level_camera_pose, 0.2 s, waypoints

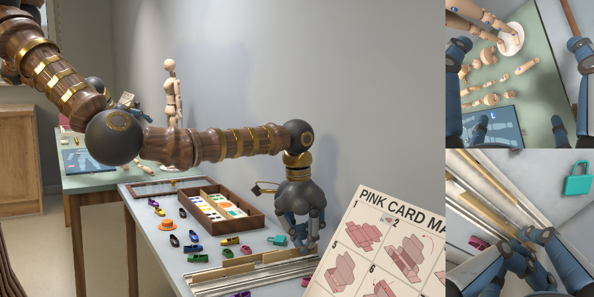R 199 452 958, 10 99 4, 92 -11 38, 0, tips 0 35 114, 9 -1 177, 0 -8 139, -9 -1 177. L -385 319 1733, 38 78 49, 70 10 -70, 195, tips 0 110 179, 110 0 179, 0 -110 179, -110 0 179. Base. Camera 500, 0 21 98, 100 0 0
R550613489510599504592489538000t500500500i500500500m500500500r500500500 L404580683538578549570510430195t500500500i500500500m500500500r500500500 B500500500

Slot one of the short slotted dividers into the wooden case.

R550610489510599504592490538000t500499506i485500491m500493489r515500490
